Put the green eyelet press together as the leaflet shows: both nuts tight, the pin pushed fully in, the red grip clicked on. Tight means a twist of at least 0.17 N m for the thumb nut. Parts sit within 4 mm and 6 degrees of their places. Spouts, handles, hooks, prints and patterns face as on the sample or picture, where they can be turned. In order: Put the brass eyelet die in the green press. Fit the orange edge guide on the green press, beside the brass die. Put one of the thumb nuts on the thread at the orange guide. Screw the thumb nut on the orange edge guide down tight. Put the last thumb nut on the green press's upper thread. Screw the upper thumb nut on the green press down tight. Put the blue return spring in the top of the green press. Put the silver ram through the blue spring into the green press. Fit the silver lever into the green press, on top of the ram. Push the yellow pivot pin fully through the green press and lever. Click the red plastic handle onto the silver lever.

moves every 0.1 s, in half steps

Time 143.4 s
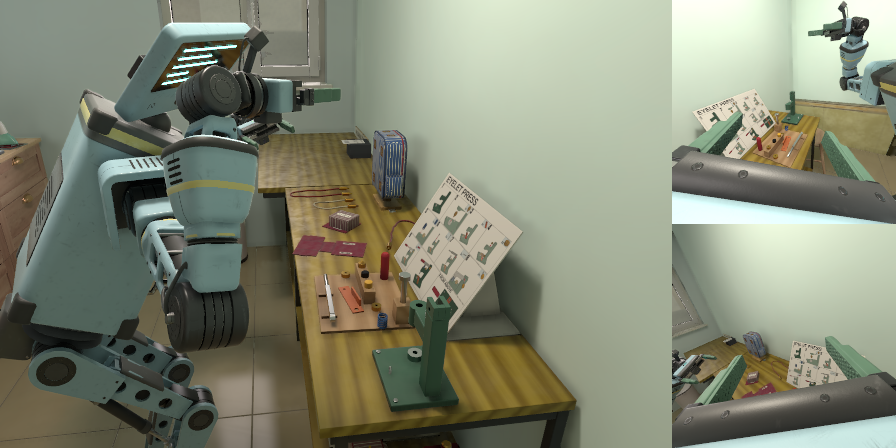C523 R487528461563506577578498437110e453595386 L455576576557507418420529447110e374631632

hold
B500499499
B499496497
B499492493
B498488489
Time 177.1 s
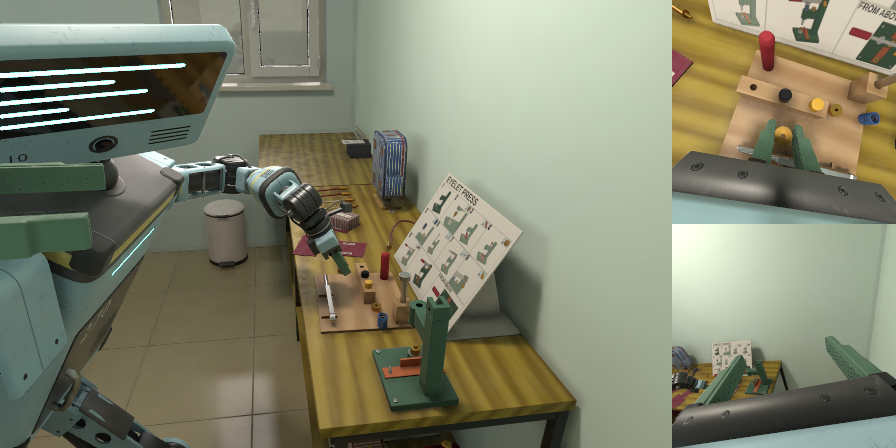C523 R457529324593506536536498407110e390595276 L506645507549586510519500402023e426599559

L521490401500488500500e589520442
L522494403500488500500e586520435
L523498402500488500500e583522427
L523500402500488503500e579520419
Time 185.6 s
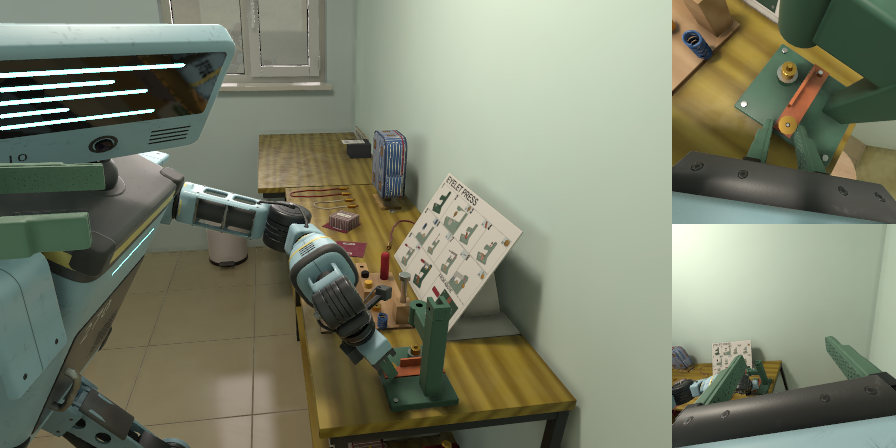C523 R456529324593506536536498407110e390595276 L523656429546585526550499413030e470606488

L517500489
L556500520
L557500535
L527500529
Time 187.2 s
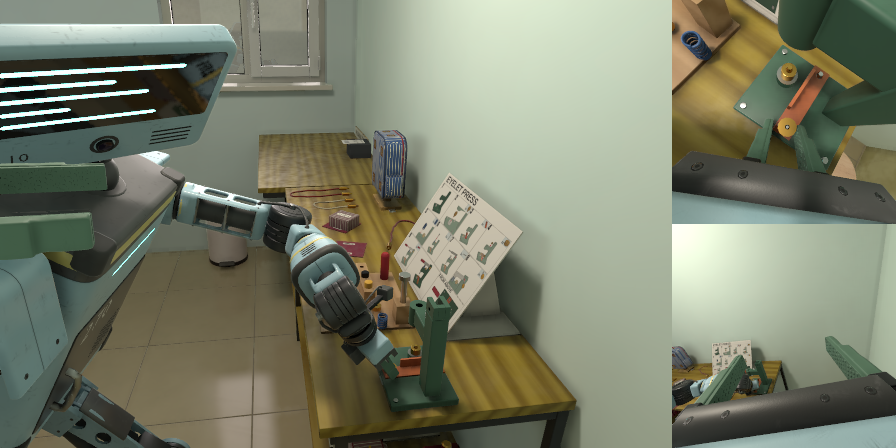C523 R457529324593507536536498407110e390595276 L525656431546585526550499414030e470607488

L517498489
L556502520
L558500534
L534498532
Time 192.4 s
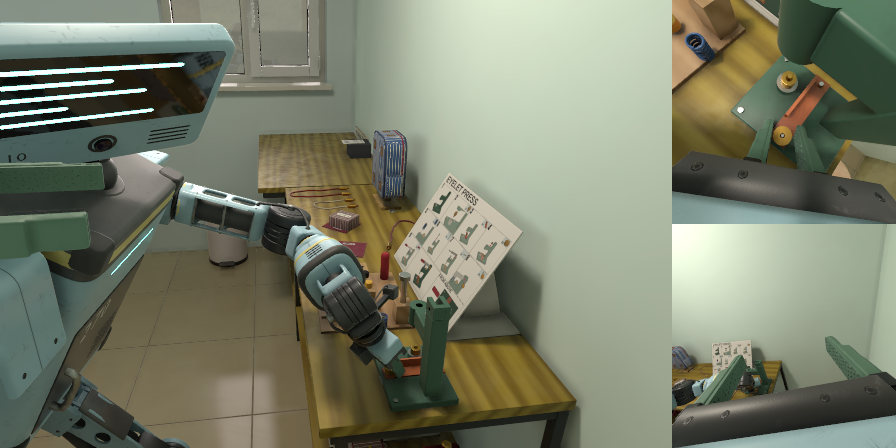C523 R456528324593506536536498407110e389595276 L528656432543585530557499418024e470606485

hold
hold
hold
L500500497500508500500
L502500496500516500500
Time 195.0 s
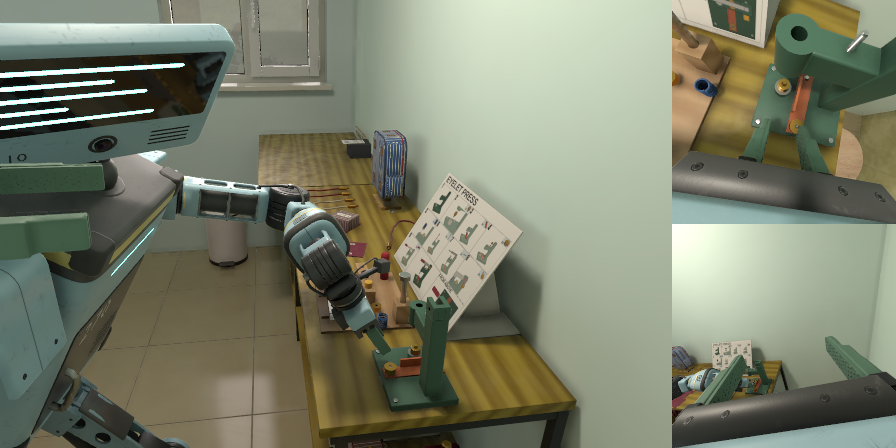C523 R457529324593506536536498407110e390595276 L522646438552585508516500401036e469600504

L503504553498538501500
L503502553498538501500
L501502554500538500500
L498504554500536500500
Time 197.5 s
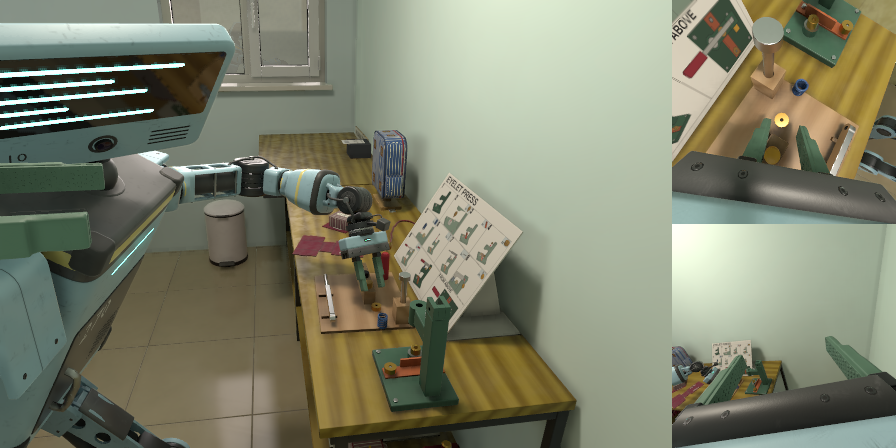C523 R456528324593506536536498407110e390595276 L521649492522587455410500457036e439597550

L509532488e514502489
L510528487e512508489
L508528487
L508528487
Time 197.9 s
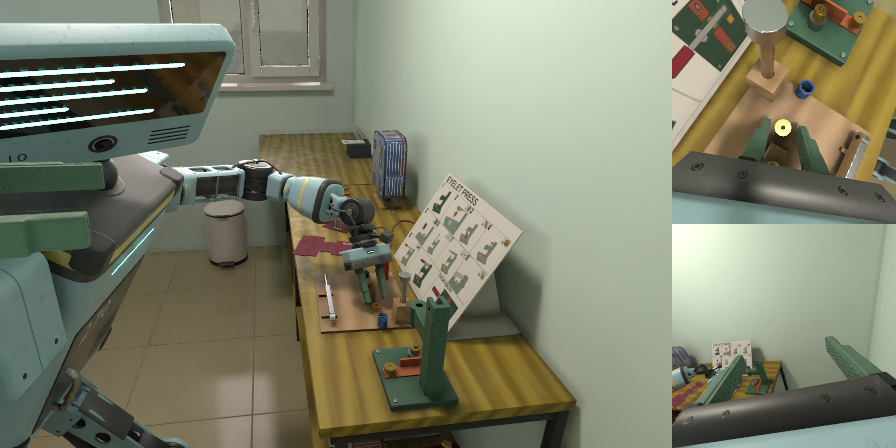C523 R456528324593506536536498407110e390595276 L523655489522587456410501456036e442599548

L506524488500498500500
L506520491
L504512495
hold
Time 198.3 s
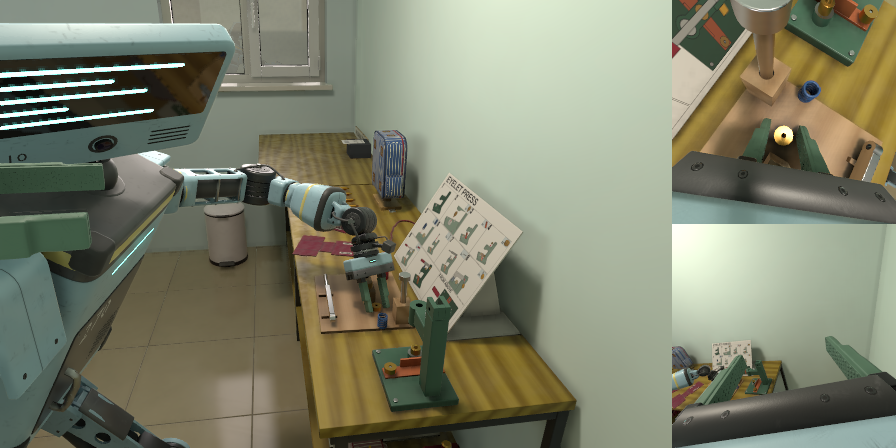C523 R456529324593506536536498407110e390595276 L524660487522587456410501456036e444601546

hold
hold
L498500501500500500464
hold
L500500500
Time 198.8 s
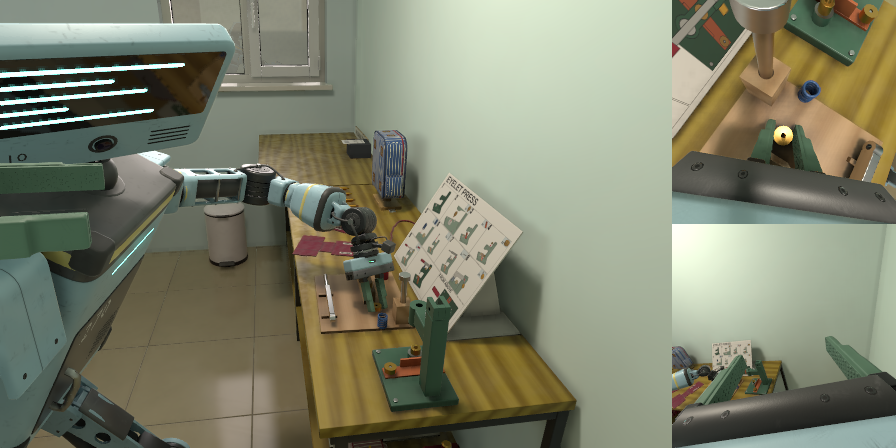C523 R456529324593506536536498407110e390595276 L524660487522587456410501456024e444601546

hold
L502488499
L500470497
L495448486500504500500
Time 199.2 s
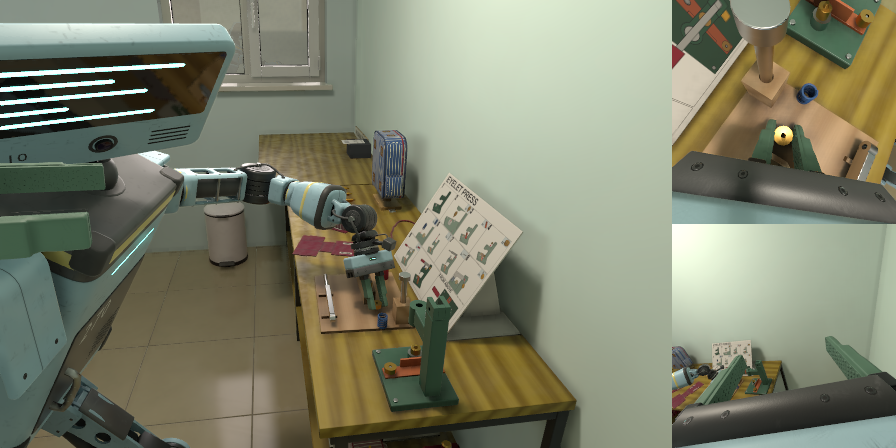C523 R457529324593506536536498407110e390595276 L524657487522587456410501456023e444600547

L487428467500506500500
L486418448500508500500
L484416437500510500500
L490420427500512500500
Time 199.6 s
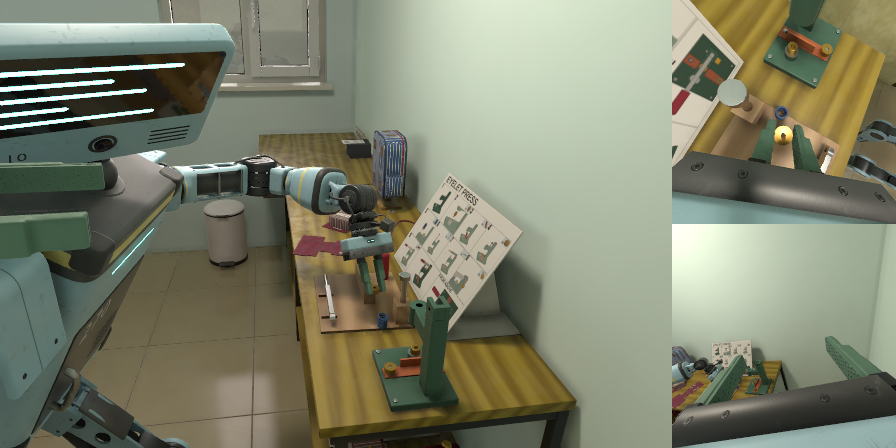C523 R456528324593506536536498407110e389595276 L522643479520587455408501460023e446594545

L498426418498514501500e544470459
L511438412498514501500e553472444
L523448407498516501500e558476431
L535456408500516500500e558476421
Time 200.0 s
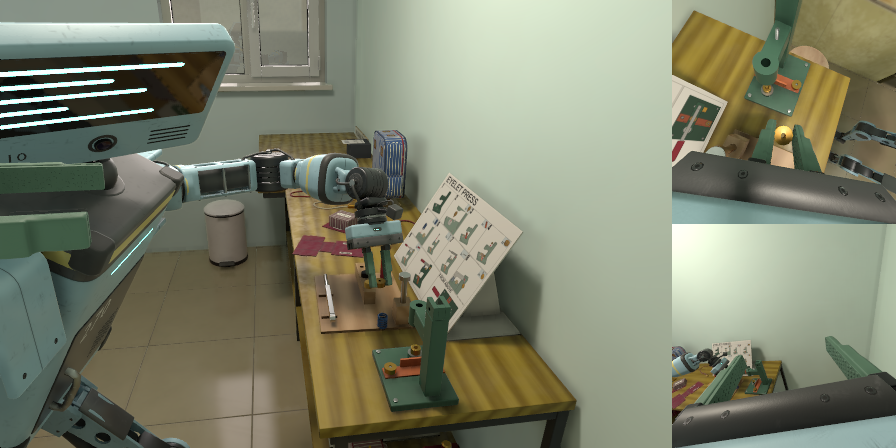C523 R456529324593506536536498407110e389595276 L523627458514587453404500471023e457588534

L547460409499516498500
L555466418497514500500
L561470428497512500500
L554480446500510500500
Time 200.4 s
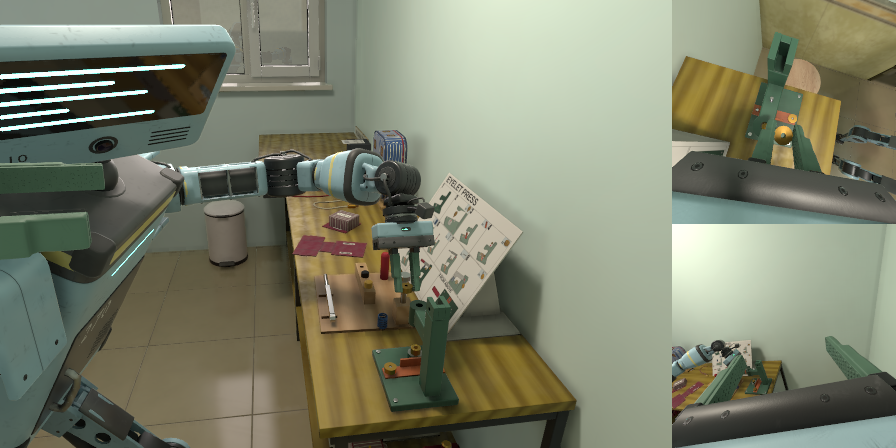C523 R456528324593506536536498407110e390595276 L535619440509587451402499482023e468584512

L539488463
L524492479499502498500
hold
L503500500
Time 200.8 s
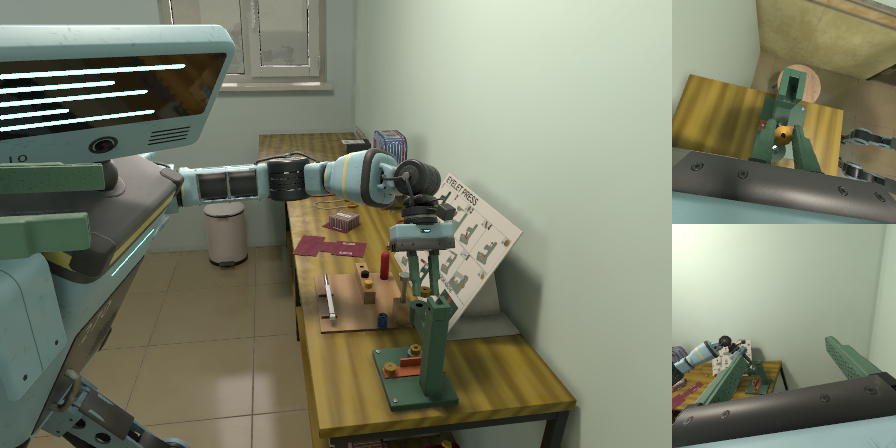C523 R456529324593506536536498407110e390595276 L540617434507587451401500485023e471582501

hold
hold
L504508489502500499500
L507514480503500498500
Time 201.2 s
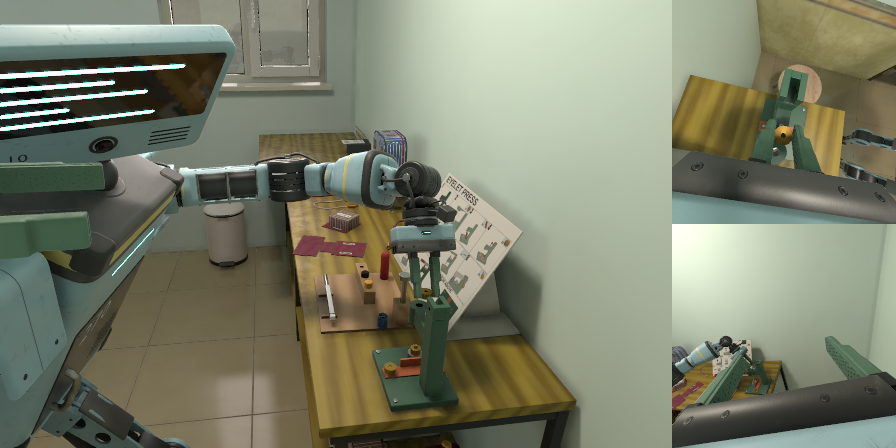C523 R456528324593506536536498407110e390595276 L541617433508587451401500485023e471582501

L507518480503500498500
L505516486503498498500
L502516493
L500516500
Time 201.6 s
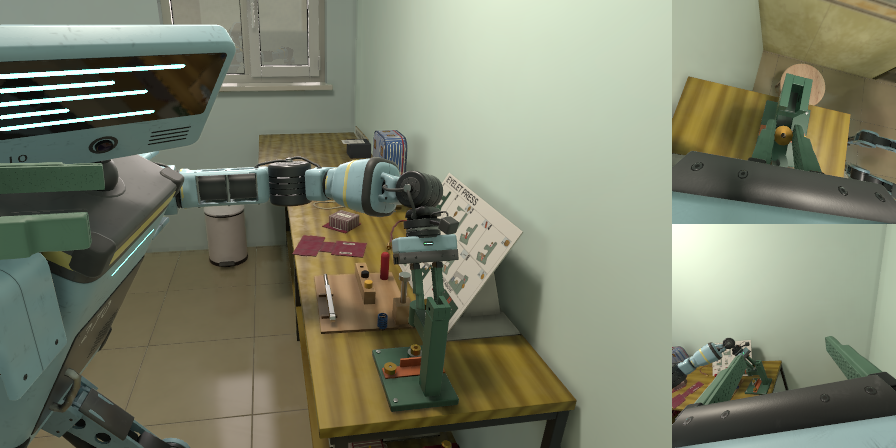C523 R456528324593506536536498407110e390595276 L542622430509588453401502484023e472583497

L501518502
L501516502
L501518502
L501516502
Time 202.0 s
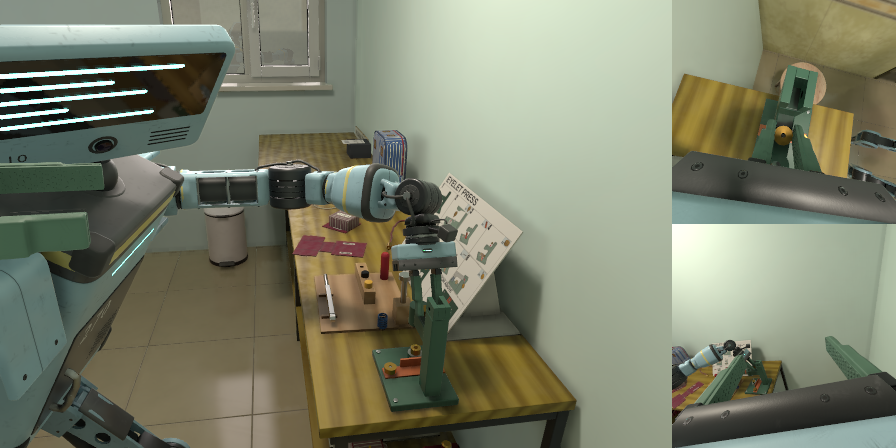C523 R456528324593506536536498407110e390595276 L542625430509588453401502484023e472585498

L501510502
hold
hold
L504506502500500500510
L504506502500500500507
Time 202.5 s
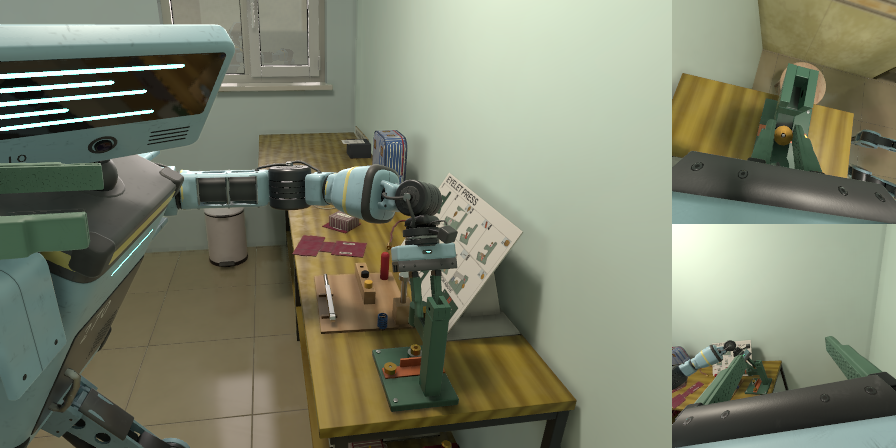C523 R456528324593506536536498407110e390595276 L542626430509588453401501484030e472586498

hold
L499498498
L492498513
L484498535502502499500
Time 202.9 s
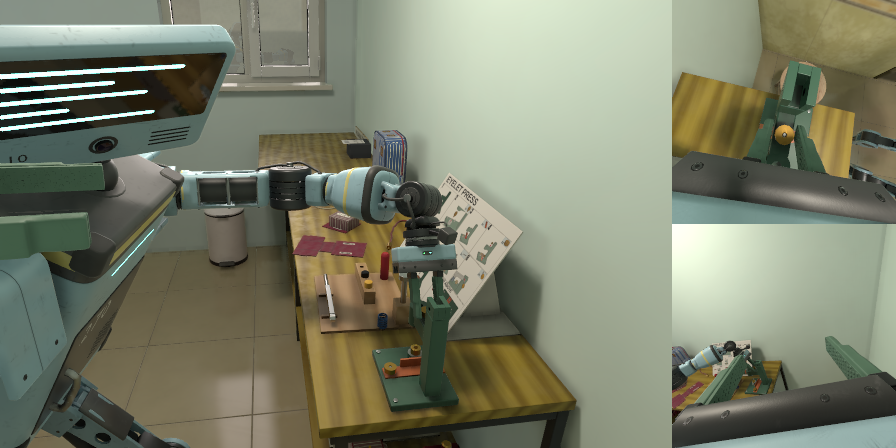C523 R456529324593506536536498407110e390595276 L541626431509588453401502484030e472586499

L486500521503502500500
L500500470
L513500445
L523500465
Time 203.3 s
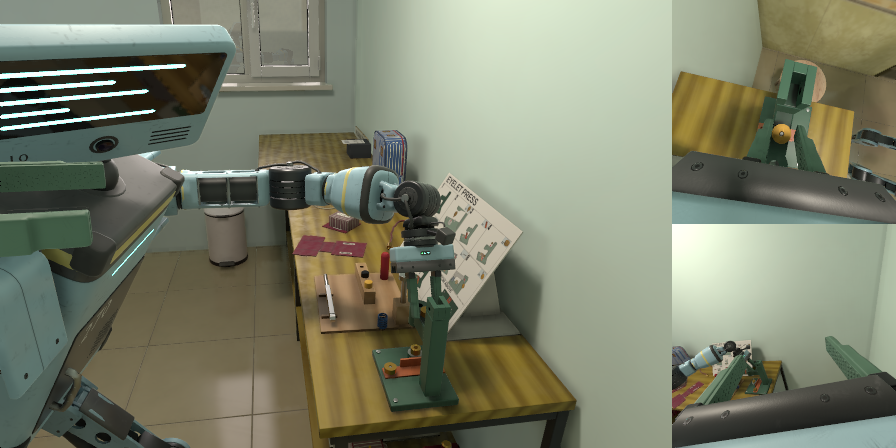C523 R457528324593506536536498407110e390595276 L541626429509588454401502485030e472586497

L517500512
L500500556
L488500564
L482500536
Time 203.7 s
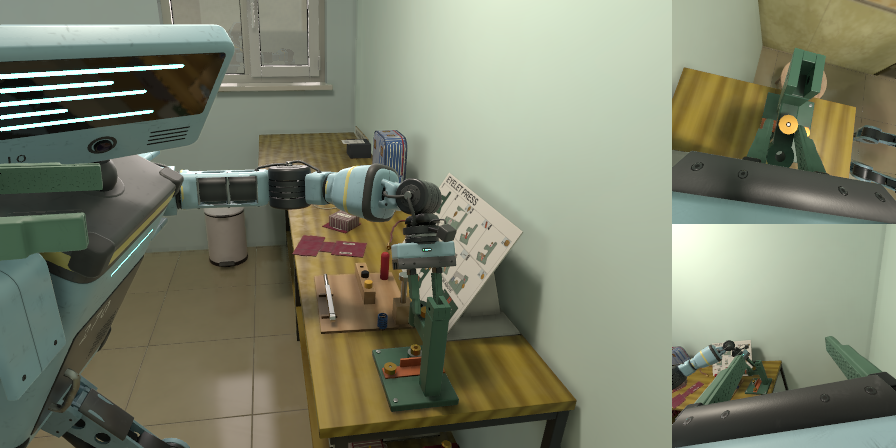C523 R456528324593506536536498407110e390595276 L542626436508588454401501485030e471586501

L485500487
L500500444
L514500442
L521500469
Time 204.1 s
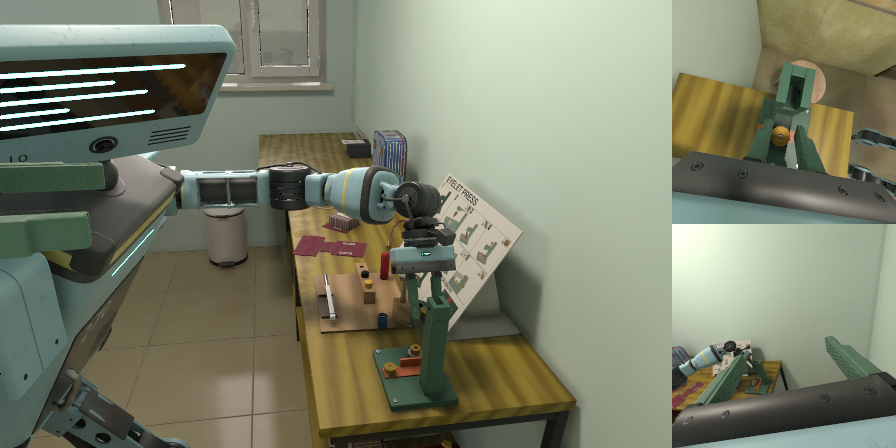C523 R456529324593506536536498407110e390595276 L541626428508588454401502485030e472586496

L517500515
L500500556
L490500566
L483500538
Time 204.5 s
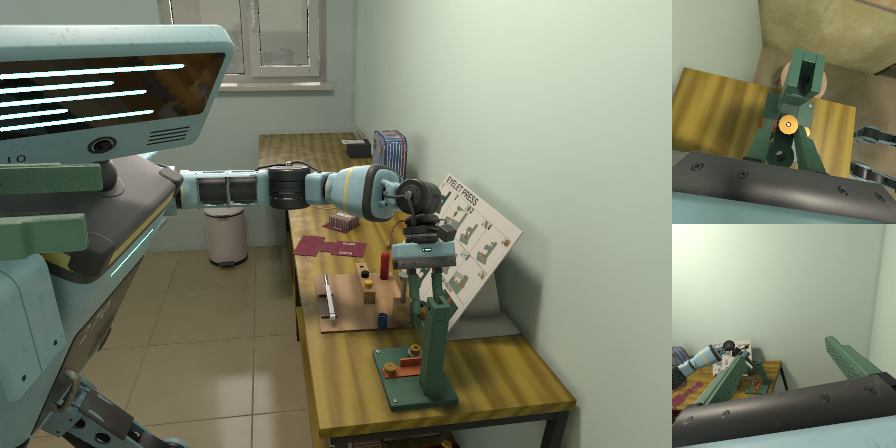C523 R456528324593506536536498407110e390595276 L541626436508588454401501485030e471586501

L486500488
L499500446
L512500440
L521500469
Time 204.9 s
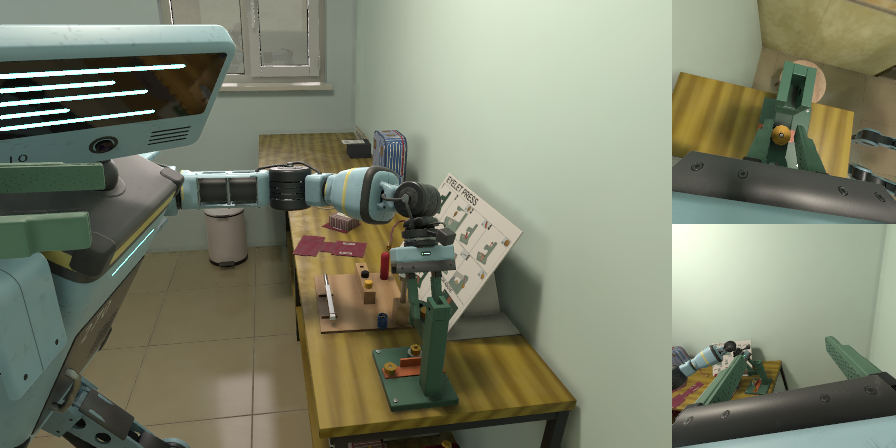C523 R457529324593506536536498407110e390595276 L541626428508588454401502485030e472586496

L517500515
L501500557
L488500564
L483500538
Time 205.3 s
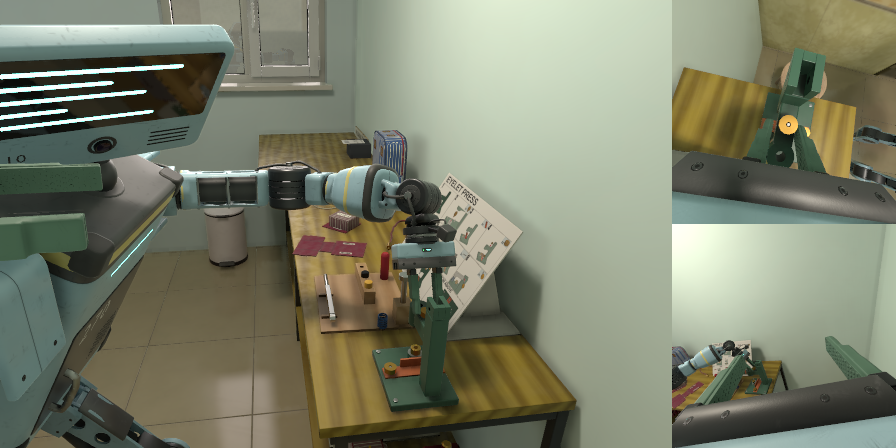C523 R456528324593506536536498407110e390595276 L541626435508588454401502485030e471586501

L486500488
L499500446
L512500440
L521500469
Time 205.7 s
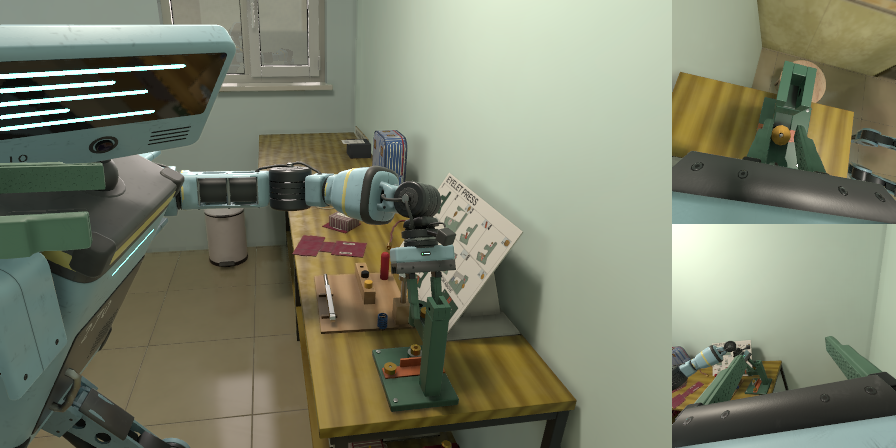C523 R457528324593506536536498407110e390595276 L541626430509588454401502485030e472586496

L517500515
L500498556
L490498566
L483500538
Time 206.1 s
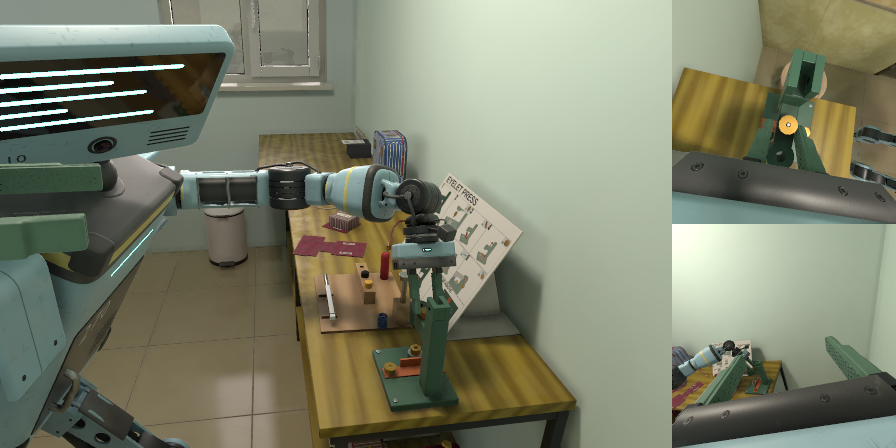C523 R456528324593506536536498407110e390595276 L542626436509588454401502485030e471586501

L486502488
L498502444
L512500440
L521500469
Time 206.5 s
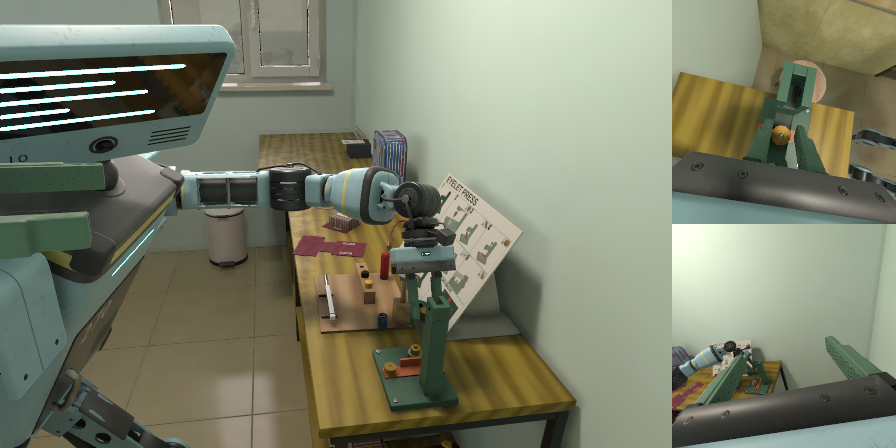C523 R457529324593506536536498407110e390595276 L541626428509588454401502485030e472586496

L517500515
L500498556
L488498564e490498566
L483498538
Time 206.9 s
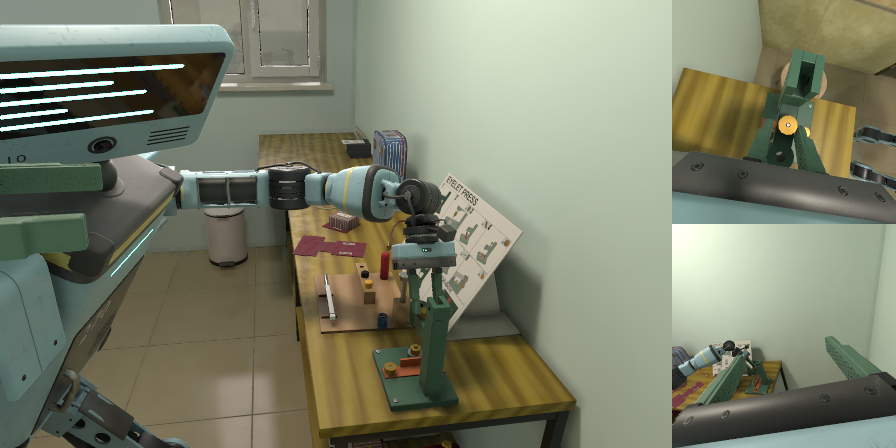C523 R456528324593506536536498407110e389595276 L541626436508588454401502485030e471586501

L486500488
L498502444
L512500440
L521500469
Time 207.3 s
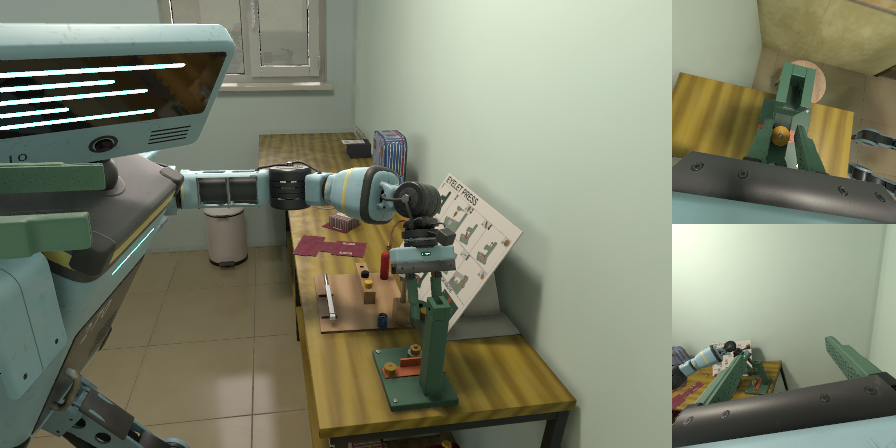C523 R457529324593506536536498407110e390595276 L541626428508588454401502485030e472586496

L517500515
L500500556
L490500566
L483500538
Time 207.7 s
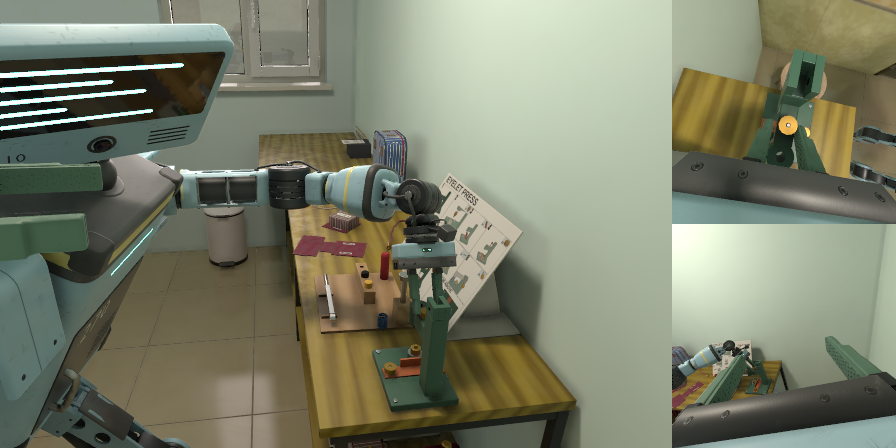C523 R456528324593506536536498407110e389595276 L541626435508588454401501485030e471586501

L486500491
L499500446
L512500440
L521500469
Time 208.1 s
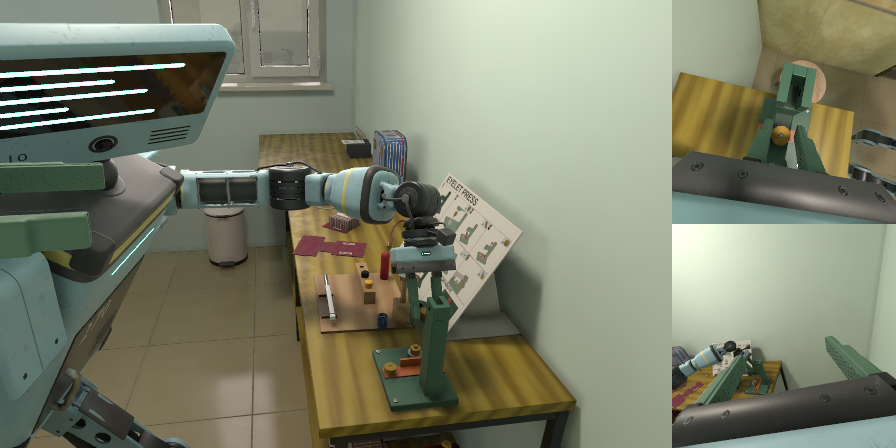C523 R457529324593506536536498407110e390595276 L541626428508588454401502485030e472586496

L517500515
L501500557
L488500564
L483500538
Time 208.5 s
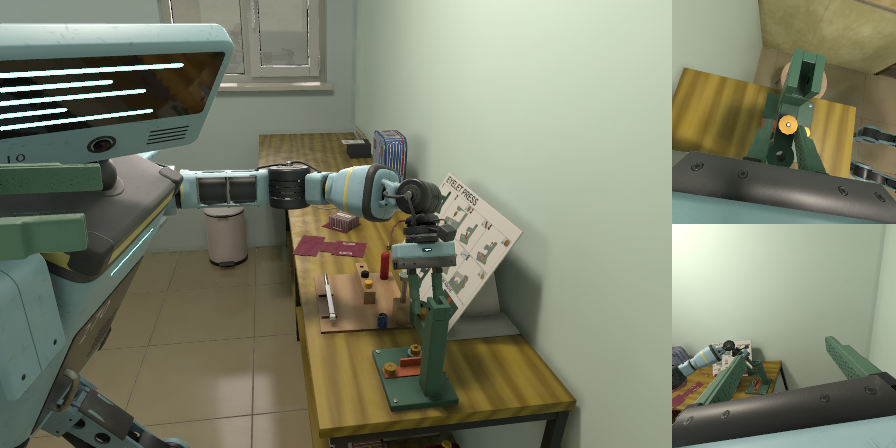C523 R456528324593506536536498407110e389595276 L541626436508588454401501485030e471586501

L486500488
L499500446
L512500440
L521500469
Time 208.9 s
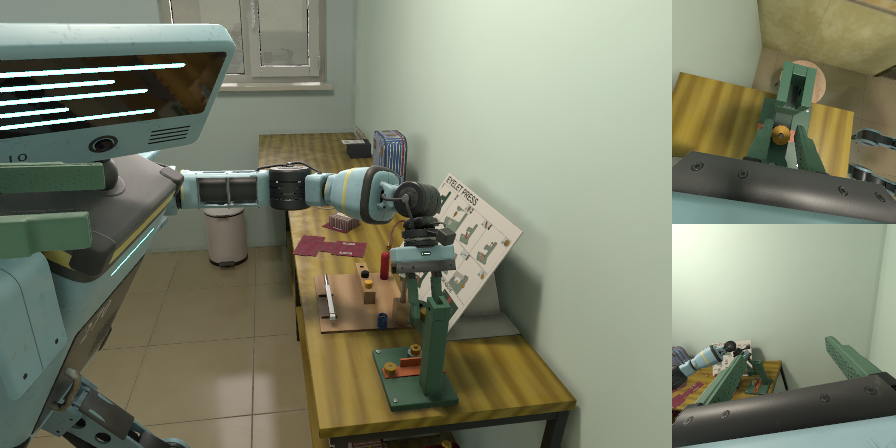C523 R457529324593506536536498407110e390595276 L541626428508588454401502485030e472586496

L517500515
L500500556
L490500566
L483500538
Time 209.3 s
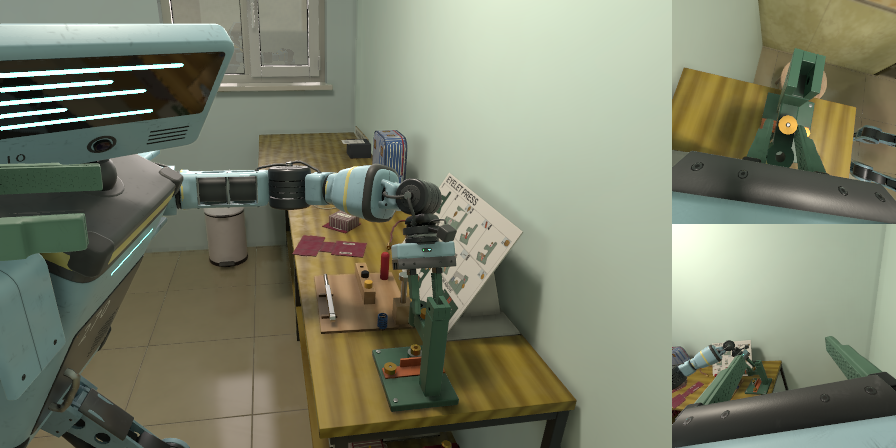C523 R456528324593506536536498407110e389595276 L542626436509588454401502485030e471586501

L485500487
L498500444
L512500440
L521500469
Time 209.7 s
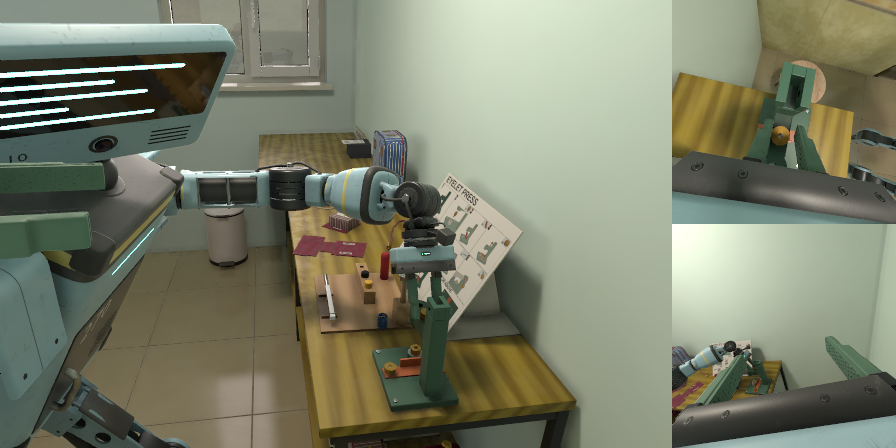C523 R457529324593506536536498407110e390595276 L541626428508588454401501485030e472586496

L520500497
L511500504
hold
hold
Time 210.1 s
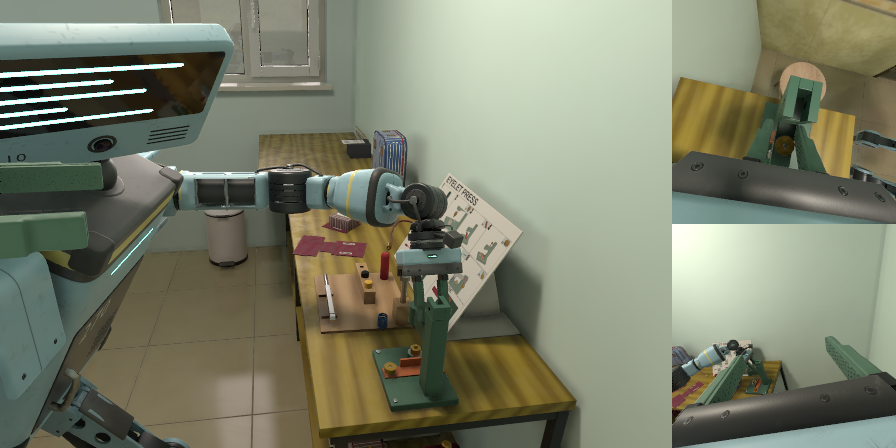C523 R456528324593506536536498407110e389595276 L543626427508588454401501485031e472586492

L499500538
L491500567
L485502567
L482500526502500499500
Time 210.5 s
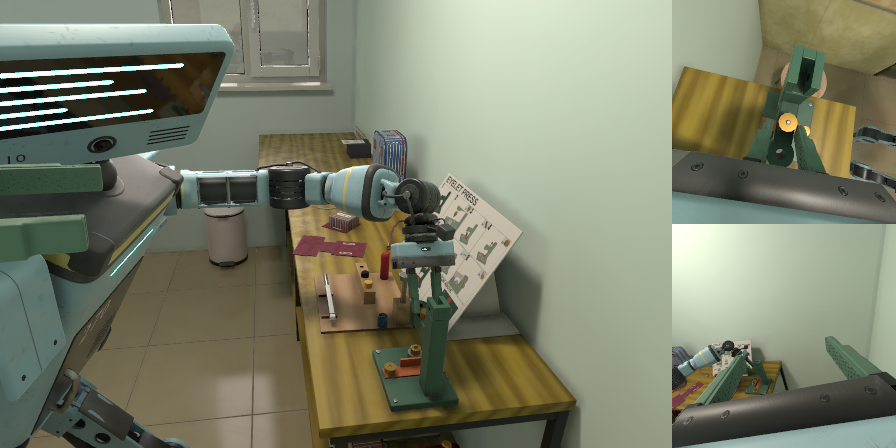C523 R456529323593506536536498407110e390595276 L541626435508588453401501485030e471587502

L490500467
L508500434
L518500448
L520502490
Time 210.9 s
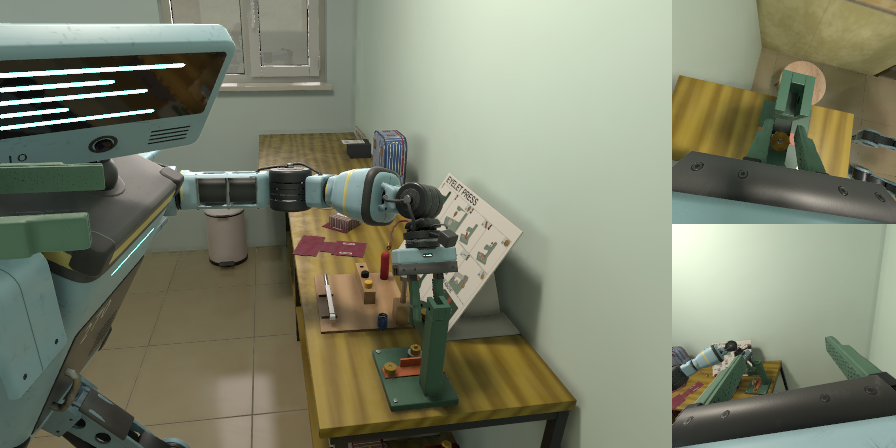C523 R457529324593506536536498407110e390595276 L542626427508588454401502485030e472586494

L509500538
L494498565
L487500562
L483500523e492496539
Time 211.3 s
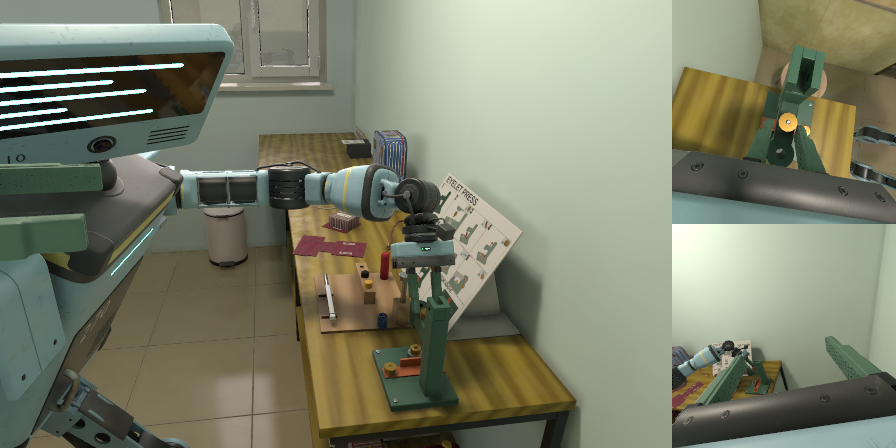C523 R456528324593506536536498407110e389595276 L541626436509588453401502485030e471587502

L490502467
L506500435
L517500449
L520502490
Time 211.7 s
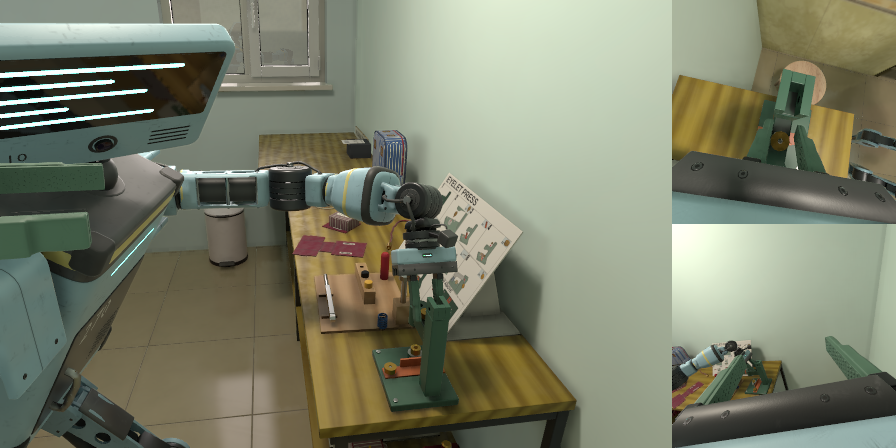C523 R456529324593506536536498407110e390595276 L542626427509588454401502485030e472585495

L509500538
L494498565
L487500562
L483500523
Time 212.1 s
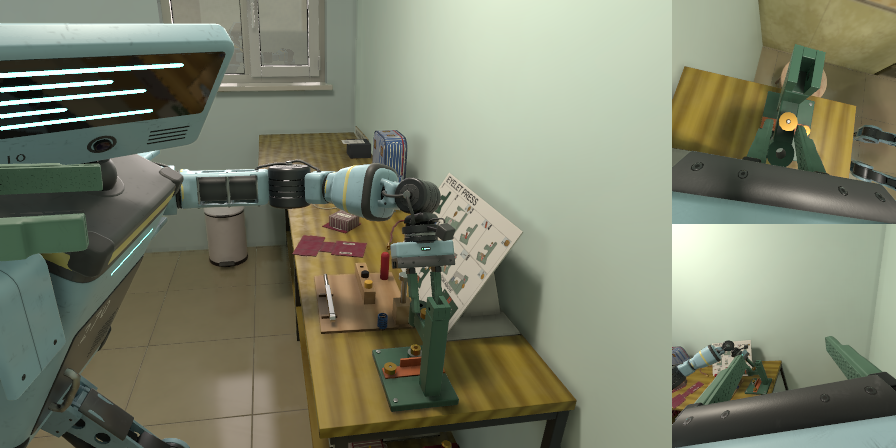C523 R456528324593506536536498407110e389595276 L541626436509588454401502485030e471586502

L490502467
L506500435
L517500449
L522500489
